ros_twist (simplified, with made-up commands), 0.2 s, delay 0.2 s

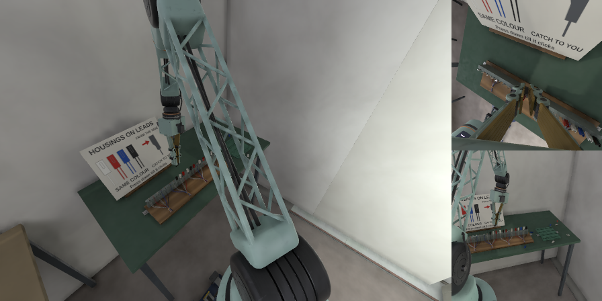R 714 -229 138, -17 24 -96, 28 -92 -28, 10. Camera 35 145 820, 49 -58 -64, -76 -64 0

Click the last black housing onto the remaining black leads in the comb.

twist: {linear: {x: -0.053, y: 0.184, z: -0.007}, angular: {x: -0.53, y: 0.66, z: -0.27}}
gripper: {position: 0.000}
